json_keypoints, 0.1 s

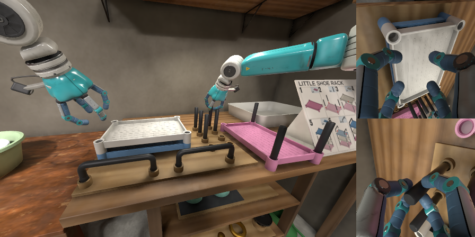R 654 -398 135, 58 -6 -81, -52 74 -42, 16, tips 0 -15 122, 20 0 123, 0 15 122, -10 0 123. L 553 71 180, 43 -26 -87, 76 62 18, 50, tips 0 32 123, 32 0 123, 0 -32 123, -32 0 123. Base. Head -21 20. Camera 164 -34 280, 88 -34 -34, -36 -93 0
{"right": {"points": [584.5, -391.3, 233.1, 663.2, -411.9, 143.1, 644.4, -385.0, 127.8], "thumb": [0.0, -14.6, 122.4], "index": [19.5, 0.0, 122.9], "middle": [0.0, 15.1, 122.4], "ring": [-10.4, 0.0, 123.1]}, "left": {"points": [502.0, 102.8, 283.9, 579.8, 93.3, 186.4, 526.3, 49.5, 173.5], "thumb": [0.0, 31.7, 122.9], "index": [31.9, 0.0, 123.2], "middle": [0.0, -32.0, 122.8], "ring": [-31.8, 0.0, 123.0]}, "base": [0.0, 0.0, 0.000], "head": [-0.367, 0.343]}

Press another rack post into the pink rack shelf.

{"right": {"points": [594.8, -392.3, 263.9, 660.4, -406.2, 163.9, 649.3, -391.3, 156.5], "thumb": [0.0, -5.5, 117.9], "index": [3.4, 0.0, 115.4], "middle": [0.0, 1.2, 115.1], "ring": [2.2, 0.0, 115.1]}, "left": {"points": [502.0, 103.0, 284.0, 579.8, 93.5, 186.6, 526.2, 49.6, 173.6], "thumb": [0.0, 32.2, 122.9], "index": [31.5, 0.0, 122.4], "middle": [0.0, -32.1, 122.7], "ring": [-32.4, 0.0, 123.1]}, "head": [-0.365, 0.343]}
